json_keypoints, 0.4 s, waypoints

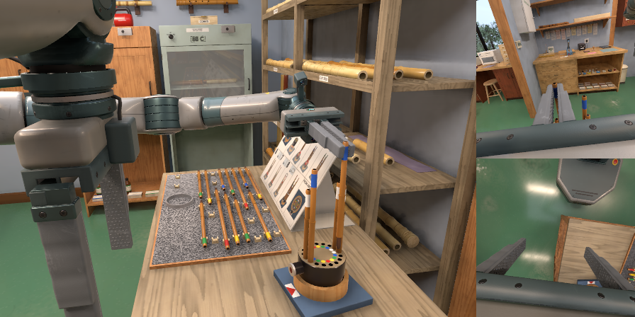R 469 -231 277, 0 0 -100, 0 100 0, 128. L 836 15 312, 8 -98 -17, -100 -8 0, 9. Base. Camera 567 -526 489, 13 94 -31, 99 -14 -3
{"right": {"points": [469.2, -231.4, 397.3, 468.8, -305.4, 277.3, 468.9, -157.4, 277.3]}, "left": {"points": [825.9, 132.6, 332.8, 821.4, 13.6, 312.2, 850.0, 16.0, 312.2]}, "base": [0.0, 0.0, 0.000]}

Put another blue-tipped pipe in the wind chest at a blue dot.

{"right": {"points": [469.1, -231.5, 397.4, 468.8, -305.3, 277.3, 468.8, -157.3, 277.5]}, "left": {"points": [830.3, 130.6, 327.2, 830.6, 12.0, 306.4, 850.5, 13.7, 306.5]}, "base": [0.0, -0.1, 0.000]}
